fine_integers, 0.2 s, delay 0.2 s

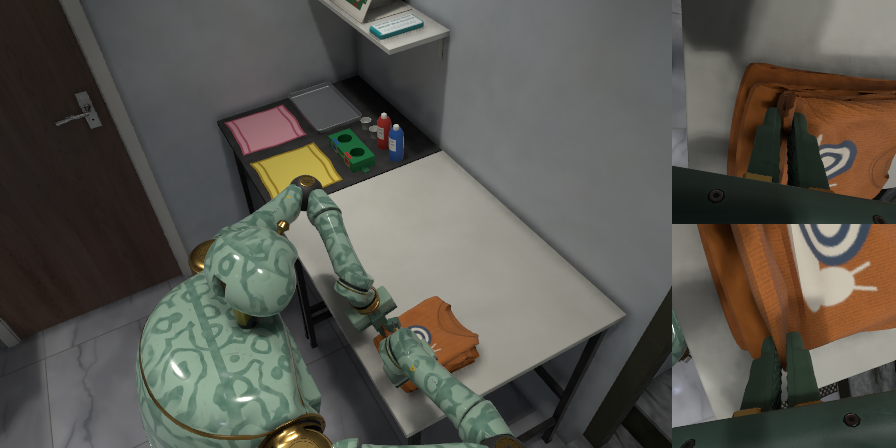R 419 -58 874, 30 17 -94, 95 0 30, 7. L 413 82 875, 30 -10 -95, 95 0 30, 8. Base. Camera 57 -568 1990, 26 66 -70, 89 -44 -8
41877,-5845,87376,20922,21517,5148,651,41313,8215,87524,20349,19988,2121,762,0,0,0

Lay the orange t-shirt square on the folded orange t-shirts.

41483,-5868,86775,20889,21540,5136,413,40913,8206,86932,20354,20010,2112,725,-10,-25,4
